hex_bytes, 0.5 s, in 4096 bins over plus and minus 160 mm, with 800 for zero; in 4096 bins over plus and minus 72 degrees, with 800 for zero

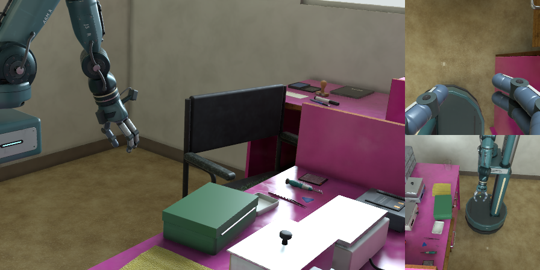R -175 436 1238, 27 94 21, 80 -9 -59, 40, tips 0 -30 122, 10 24 122, -10 24 122. Camera 571, 2 31 95, 100 -5 0

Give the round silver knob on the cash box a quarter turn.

747AE8A3C599896B149408007DB80D80084D80980084D809
